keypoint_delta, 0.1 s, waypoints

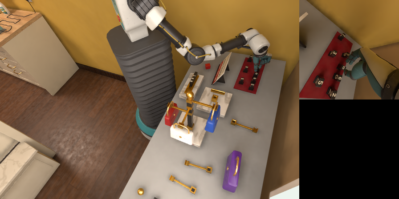R 481 847 773, 3 97 -24, 63 17 76, 24, tips 15 27 124, 23 66 126, 6 66 125, -10 40 66, -21 39 60. Base. Camera 930, -15 79 59, 98 19 0

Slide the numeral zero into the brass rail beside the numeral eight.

R502509498502501504497499497t500500500i500500500m500500500r500500499l500499500 B500500500
